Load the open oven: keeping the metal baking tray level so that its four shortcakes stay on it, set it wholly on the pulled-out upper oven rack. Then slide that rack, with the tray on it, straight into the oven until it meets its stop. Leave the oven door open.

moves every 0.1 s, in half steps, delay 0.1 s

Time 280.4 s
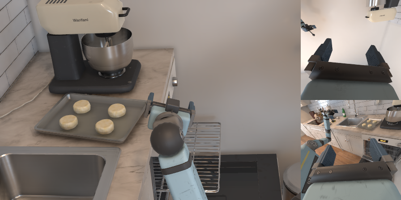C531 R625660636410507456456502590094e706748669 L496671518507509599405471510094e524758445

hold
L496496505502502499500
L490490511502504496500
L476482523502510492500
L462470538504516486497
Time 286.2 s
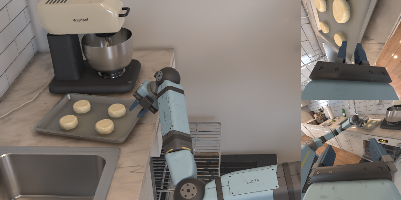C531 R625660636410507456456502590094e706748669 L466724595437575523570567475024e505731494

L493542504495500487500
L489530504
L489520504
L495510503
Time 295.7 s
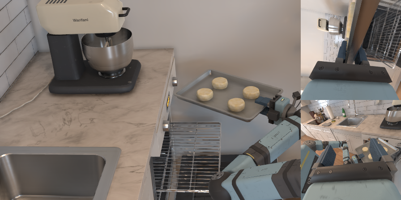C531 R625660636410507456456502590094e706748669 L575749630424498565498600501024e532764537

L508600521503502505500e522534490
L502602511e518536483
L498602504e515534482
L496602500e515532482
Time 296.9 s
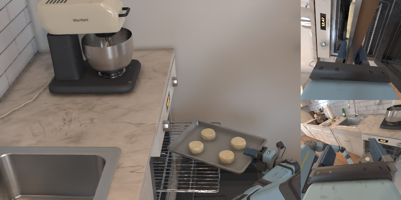C531 R625660636410507456456503590094e706748669 L563811637416498555498600500024e547784532

L421510519503472505500e513496522
L430510516503476505500e514496524
L449516512504484507500e516498519
L470520508502492508500e514500512
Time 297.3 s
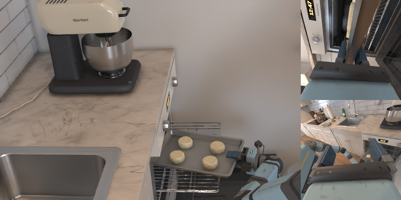C531 R625660636410507456456503590094e706748669 L545816641407499536499600500024e551784537

L486522504e513504506
L494518501503500505500e508504502
L497510499e505500501
hold
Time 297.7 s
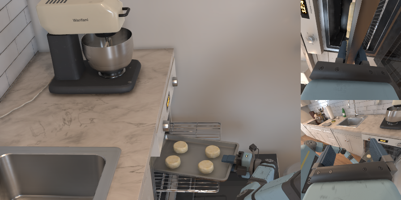C531 R625660636410507456456502590094e706748669 L543821642407498535498600501024e553785538

L500500500
hold
hold
L500502500499500498522
hold
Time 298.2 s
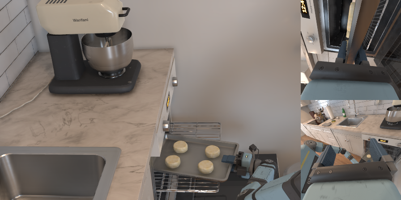C531 R625660636410507456456502590094e706748669 L543821642407499535499600501024e553785538

hold
hold
hold
hold
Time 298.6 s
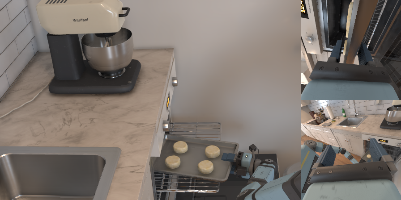C531 R625660636410507456456502590094e706748669 L543821642407499535499600500046e553785538

L502500499499500498500
L502502499496500493500
L503502498493500483500
L507504496489500474500
L509506495489500469500
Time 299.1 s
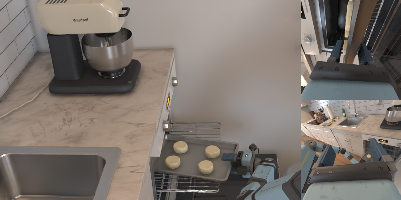C531 R625660636410507456456502590094e706748669 L543821642407506535506600497046e552785537

L510506497488500468500
L508506498488500468500
L510506497488498468500
L510506497487500466497
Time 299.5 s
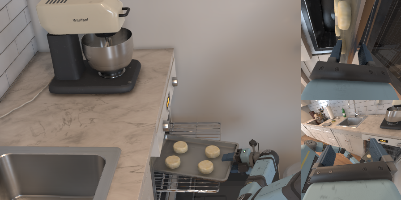C531 R625660636410507456456502590094e706748669 L545823641412535533533594487046e551786533

L510504497487500466500e492496495
L509502495488500468496
L510500497486500469500
L510500497485500467496
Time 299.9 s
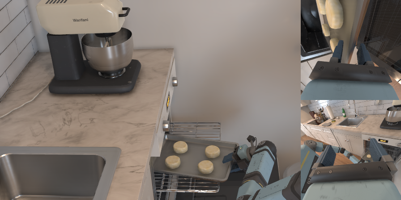C531 R625660636410507456456502590094e706748669 L548824640425559529555581479040e550786532

L510498497487500466500
L507498496488500468496
L507498496488500468500
L508498498489500474500
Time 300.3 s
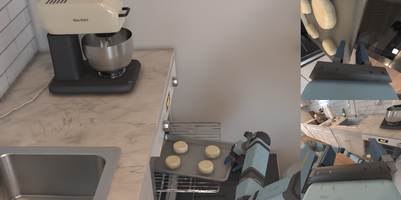C531 R625660636410507456456502590094e706748669 L550823639440577522572564472032e550786532

L508500498493500481500
L503500498496500489500
hold
L500500500500500500497
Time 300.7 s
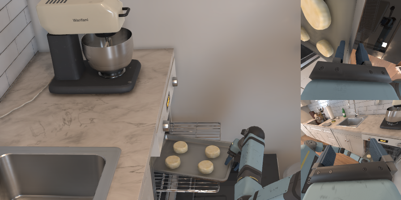C531 R625660636410507456456502590094e706748669 L551823638453587518581550469032e550786532

L500500500500500500468
hold
hold
hold
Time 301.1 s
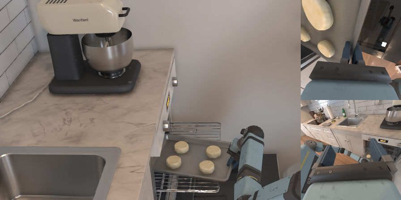C531 R625660636410507456456502590094e706748669 L551823638454587518581550469009e550786533

hold
hold
hold
L500498500501500506500
L495492503503498510500
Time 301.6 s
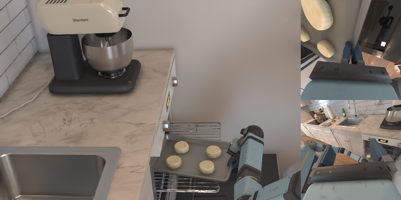C531 R625660636410507456456502590094e706748669 L551823638454587517581549469008e550786533

L478488510504496511500
L459486522504492511500
L448488526503488510500
L445490528502488508500
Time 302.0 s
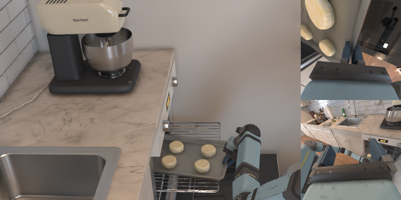C531 R625660636410507456456502590094e706748669 L543821642449584516580554474010e550783536

L440492528502488508500
L442494527502488508500
L453500523501490502500
L465502519500492496500
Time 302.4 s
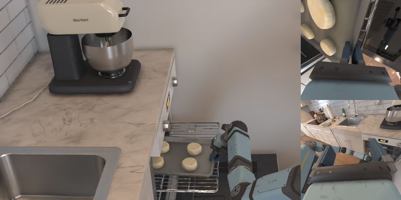C531 R625660636410507456456502590094e706748669 L532821648446583512581556480010e550780541

L477504511500494496500
L488502507500496496500
hold
L498500501
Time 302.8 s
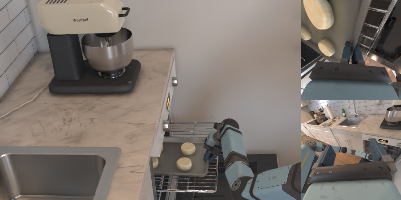C531 R625660636410507456456502590094e706748669 L528822650450586509584551482009e551777545

hold
L500500500
L500502500501500502517
L498500501
L498496501
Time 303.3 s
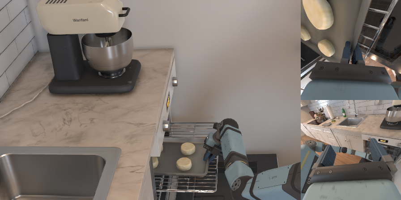C531 R625660636410507456456502590094e706748669 L527821650450586509584551483025e551776546

L502502499
L502500499501500502500
L503498498503502505500
L506492499502504508500
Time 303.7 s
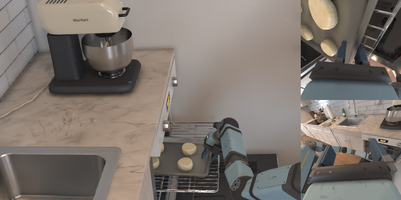C531 R625660636410507456456502590094e706748669 L528821650448585511583553482026e550777545

L511484498505508516500e486500488
L515478498506514522495
L521482492506518526500
L531490486509520527484
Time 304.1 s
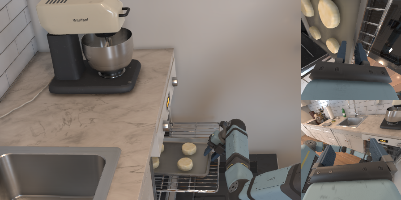C531 R625660636410507456456502590094e706748669 L531817649437575520572566477021e547778541

L542502480511522526500
L544510476511522523491
L542514477510522522500
L539516479509520520500
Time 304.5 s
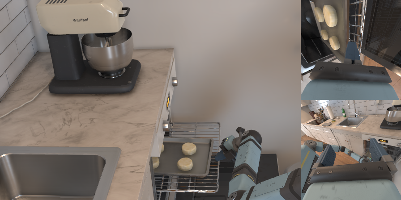C531 R625660636410507456456502590094e706748669 L541818644429560537554580473000e545782531

L520530486505512513500
L498540497
L479528503501502502500
L466510506
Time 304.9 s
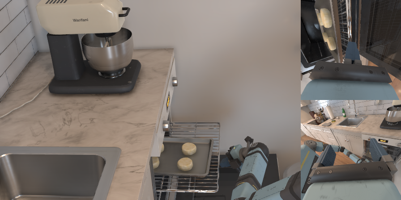C531 R625660636410507456456502590094e706748669 L541825643428555543547584472000e545784528

L447500508
L433500509e479480503
L418500511
L409500514
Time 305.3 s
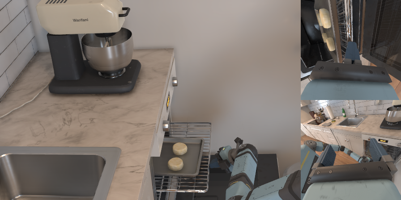C531 R625660636410507456456502590094e706748669 L530825645428555543547584472000e542782528

L404500515
L406500514
L406500514
L406500514
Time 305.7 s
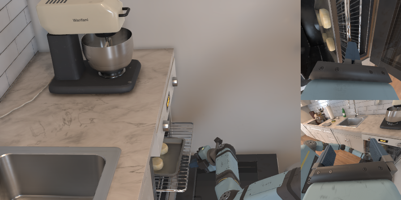C531 R625660636410507456456502590094e706748669 L507825648428555543547584472000e538776531

L406500514
L409500514
L421500512
L438500509
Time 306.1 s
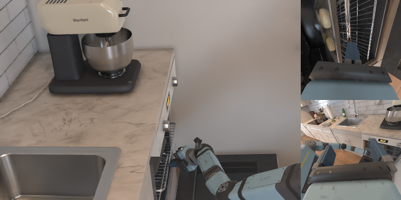C531 R625660636410507456456502590094e706748669 L488825651428555543547584472000e537772535

L455500506
L466500506
L474500504
L479500503
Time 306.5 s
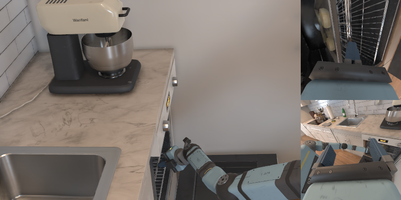C531 R625660636410507456456502590094e706748669 L479825652428555543547584472000e538769540

hold
L485498502
hold
hold
L502498499499500503510
